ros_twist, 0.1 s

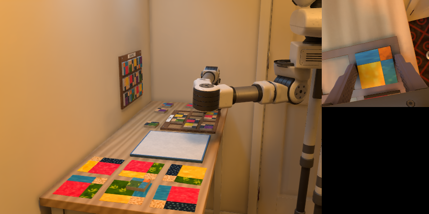R 559 -249 826, 1 -40 -92, -100 0 -1, 61. Base. Camera 414 1336 1283, 24 -93 -26, -97 -24 -1

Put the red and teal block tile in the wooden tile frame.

twist: {linear: {x: -0.001, y: 0.000, z: 0.039}, angular: {x: 0.00, y: 0.00, z: 0.00}}
gripper: {position: 0.070}
cmd_vel: {linear: {x: 0.000, y: 0.000}, angular: {z: 0.00}}
